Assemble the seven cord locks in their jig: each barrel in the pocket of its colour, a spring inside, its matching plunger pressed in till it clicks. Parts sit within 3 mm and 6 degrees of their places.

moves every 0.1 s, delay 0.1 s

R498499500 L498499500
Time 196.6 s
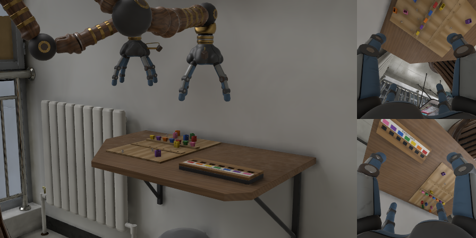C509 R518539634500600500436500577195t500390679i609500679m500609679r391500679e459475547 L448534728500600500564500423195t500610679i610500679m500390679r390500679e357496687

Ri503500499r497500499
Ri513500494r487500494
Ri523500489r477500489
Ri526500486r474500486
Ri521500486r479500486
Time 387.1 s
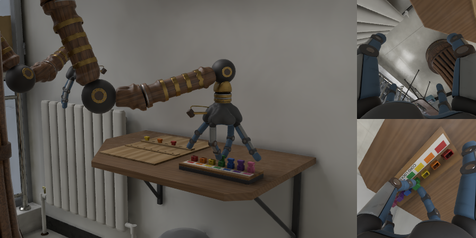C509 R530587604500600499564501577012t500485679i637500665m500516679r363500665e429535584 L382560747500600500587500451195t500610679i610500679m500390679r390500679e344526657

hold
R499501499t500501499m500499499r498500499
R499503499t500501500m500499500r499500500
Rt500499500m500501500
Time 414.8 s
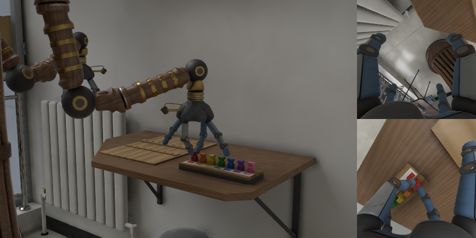C509 R508588622498600498564503577013t500483679i637500665m500516680r364500665e411540594 L382560747500600500587500451195t500610679i610500679m500390679r390500679e344526657

Rt500498500m500503500
Rt500497500m500503500
Rt500497500i504500497m500505500r495500497
Ri507500495m500503500r493500495
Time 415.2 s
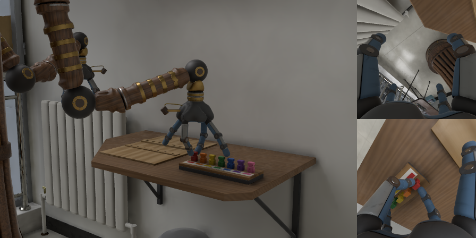C509 R508588622498600498564503577018t500481679i637500665m500518679r364500665e411540594 L382560747500600500587500451195t500610679i610500679m500390679r390500679e344526657

Ri507500494r493500495
R499497499i505500496r496500496
R499492499t500501500i503500497m500498500r497500497
R499489500t500505500i504500496m500494500e505499495
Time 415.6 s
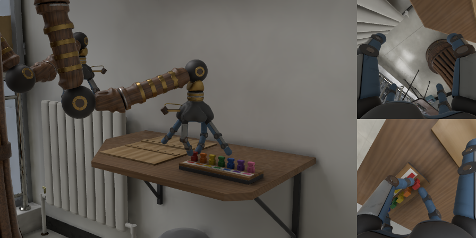C509 R508587622498600498564503577023t500479679i642500661m500521679r356500659e412540594 L382560747500600500587500451195t500610679i610500679m500390679r390500679e344526657

R499489500
R499490498501500499500t500505500m500493499
R498493499502499498500t500505500m500493499
Rt500505500m500494500
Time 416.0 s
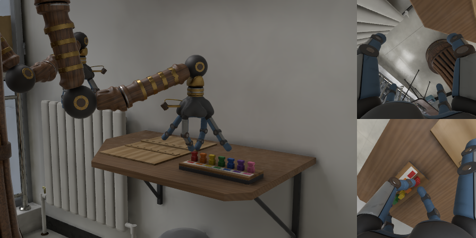C509 R508583622499600499564501577010t500484679i641500662m500514679r359500662e411540594 L382560747500600500587500451195t500610679i610500679m500390679r390500679e344526657

R499499499501500500500t500505500m500494500
Rt500505500m500494500
R499500500t500506500
R499501500t500503498i504500497m500495497r496500497
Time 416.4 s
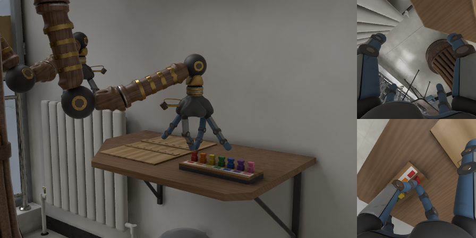C509 R508583621500600500564500577000t500490679i641500662m500509680r359500662e411540593 L382560747500600500587500451195t500610679i610500679m500390679r390500679e344526657

R498502500t500503498i502500498m500495497r498500498
R498505499t500503498
R498509499i499500501m500495498r501500501
R499511500i495500504r504500503
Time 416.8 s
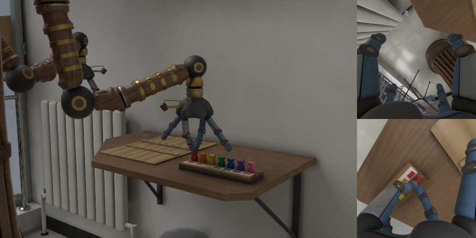C509 R508585622500600500563500577000t500491679i643500660m500507679r357500660e411540594 L382560747500600500587500451195t500610679i610500679m500390679r390500679e344526657

R498516499500500500500t500504498i495500504
R497518498t500504498i498500502m500498499r503500502
Ri498500502m500498499r502500502
Rt500505498i498500501
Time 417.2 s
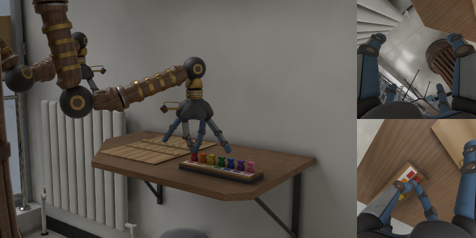C509 R508585622501600501563499577000t500490680i639500663m500505678r361500663e410540594 L382560747500600500587500451195t500610679i610500679m500390679r390500679e344526657

Ri501500499r502500502
Rr499500499
R497509499r497500498
R498499499
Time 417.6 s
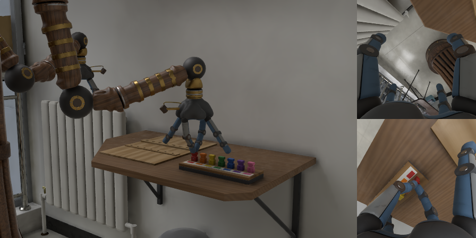C509 R508585622501600501563499577000t500491680i636500666m500506678r362500665e410540594 L382560747500600500587500451195t500610679i610500679m500390679r390500679e344526657

R502494495r499500499
R510493489
R514494486t500503498r498500498
R515499486
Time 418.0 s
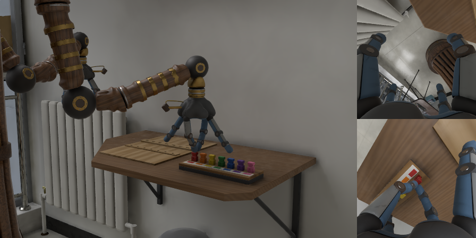C509 R512584619500600500564500577000t500492680i637500665m500508680r363500665e415540592 L383560747500600500587500451195t500610679i610500679m500390679r390500679e344526657

R511504490i504500497
R505509495
R500511499
R498515499
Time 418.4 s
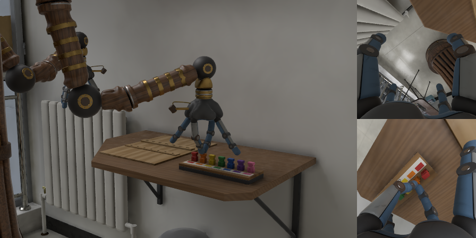C509 R516585616500600500563500577000t500491680i640500663m502505678r363500666e417539591 L382560747500600500587500451195t500610679i610500679m500390679r390500679e344526657

R497517498
hold
hold
R497514499
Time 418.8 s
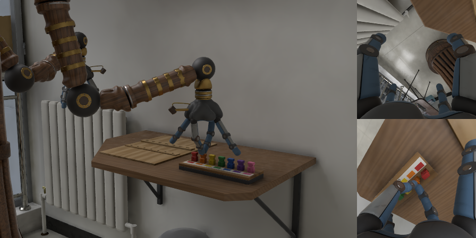C509 R516585616501600501563499578000t500490680i640500663m502505678r363500666e417539591 L382560747500600500587500451195t500610679i610500679m500390679r390500679e344526657

R497505499
R498496498
R505493493m499497499r496500497
R512493488
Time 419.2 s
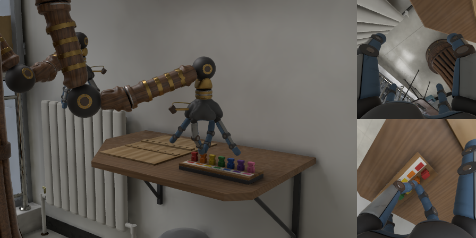C509 R516585615500600500563500577000t500491680i640500663m501507679r363500666e417539591 L383560747500600500587500451195t500610679i610500679m500390679r390500679e344526657

R514496487t500504498e516494490
R513501488
R508506492
R502510498
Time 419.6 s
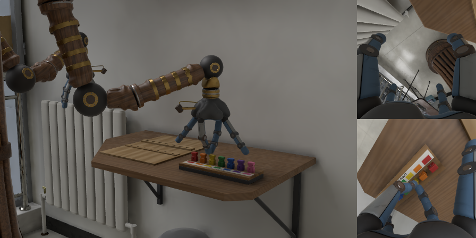C509 R522584610500600500564500577000t500491680i640500663m501507679r360500663e423537587 L382560747500600500587500451195t500610679i610500679m500390679r390500679e344526657

R499513500
R498516499t500504498m499498499
R497516499m499498500
hold
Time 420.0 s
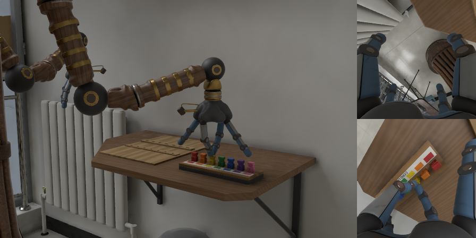C509 R523586610501600500563499577000t500490680i640500663m501504677r360500663e423537587 L382560747500600500587500451195t500610679i610500679m500390679r390500679e344526657

hold
R497505499
R498495498
R505493493m499498499
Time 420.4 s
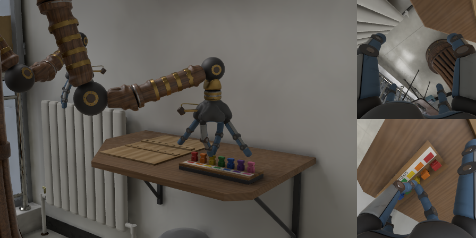C509 R523585610501600500563499577000t500489680i640500663m501504678r360500663e423537587 L382560747500600500587500451195t500610679i610500679m500390679r390500679e344526657

R512493488
R515496486
R514501487r499500499
R508506492
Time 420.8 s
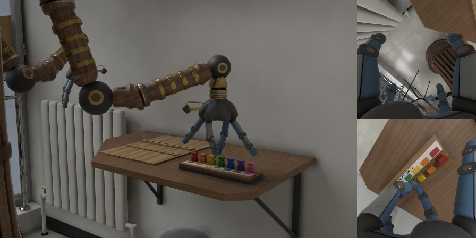C509 R528584605500600500563500577000t500490680i641500663m501506679r360500663e428535585 L383560747500600500587500451195t500610679i610500679m500390679r390500679e344526657

R502510497
R499512500
R498516499r498500498
R497515499
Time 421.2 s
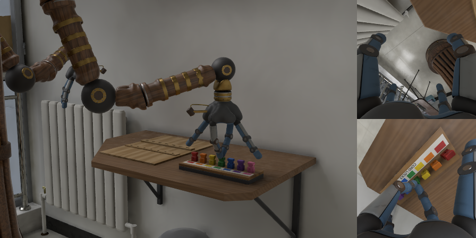C509 R531586604500600500563499577000t500489680i641500663m501504677r361500664e430534584 L382560747500600500587500451195t500610679i610500679m500390679r390500679e344526657

R497515499
hold
Rr496500497
R497513499
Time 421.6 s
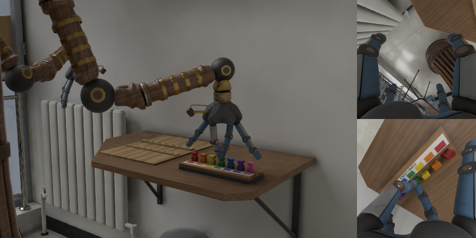C509 R531586604501600500563499577000t500489680i641500663m501504677r363500666e430534585 L382560747500600500587500451195t500610679i610500679m500390679r390500679e344526657

R497504499
R498495498
R505492493e507496493
R511492488
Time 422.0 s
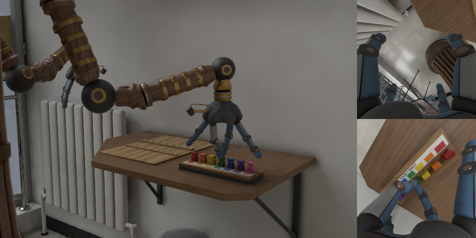C509 R530585603500600500563500577000t500490680i641500663m501505679r360500663e430535584 L383560747500600500587500451195t500610679i610500679m500390679r390500679e344526657

R514496486
R513501488
R508506492
R502511497
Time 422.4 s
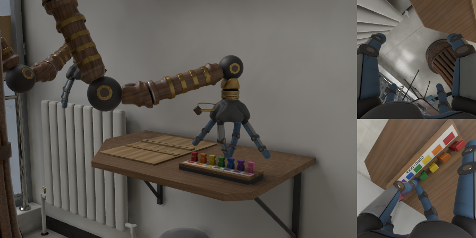C509 R537584598500600500563500577000t500490680i641500663m501506679r359500662e435532581 L382560747500600500587500451195t500610679i610500679m500390679r390500679e344526657

R499512499
R497516499
R497516499
Rt500506497
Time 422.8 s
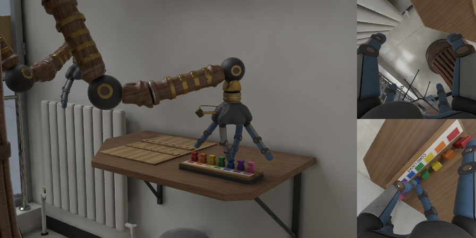C509 R538586597501600500563499577000t500489681i641500663m501503677r359500662e436531581 L382560747500600500587500451195t500610679i610500679m500390679r390500679e344526657

hold
R497515499
R497513499
R497504499
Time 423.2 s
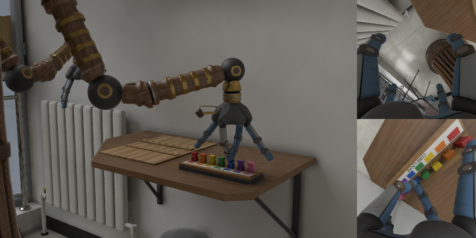C509 R538586597501600500563499577000t500489680i641500663m501503677r359500662e436531581 L382560747500600500587500451195t500610679i610500679m500390679r390500679e344526657

R498495498
R505492494
R512492489
R514496486
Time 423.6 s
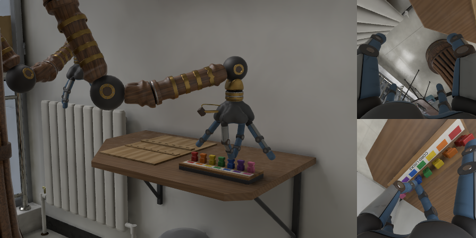C509 R540584595500600500564500577000t500490680i641500663m501506679r359500662e437531580 L383560747500600500587500451195t500610679i610500679m500390679r390500679e344526657

R513501487
R508506492
R503510498
R499512500
